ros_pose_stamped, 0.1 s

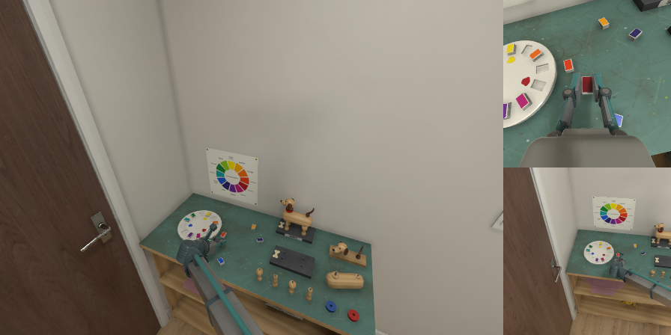R 644 623 61, 82 -13 -56, -20 -98 -7, 19. Base. Camera 38 205 894, 79 34 -51, 39 -92 0
pose: {position: {x: 0.6437, y: 0.6226, z: 0.0610}, orientation: {x: 0.875, y: -0.106, z: 0.471, w: 0.017}}
gripper: {position: 0.0191}
base: {forward: 0.0000, left: 0.0000, turn_left: 0.000}

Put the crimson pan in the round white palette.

pose: {position: {x: 0.6477, y: 0.6363, z: 0.0725}, orientation: {x: 0.862, y: -0.025, z: 0.502, w: -0.058}}
gripper: {position: 0.0154}
base: {forward: -0.0001, left: 0.0000, turn_left: 0.000}
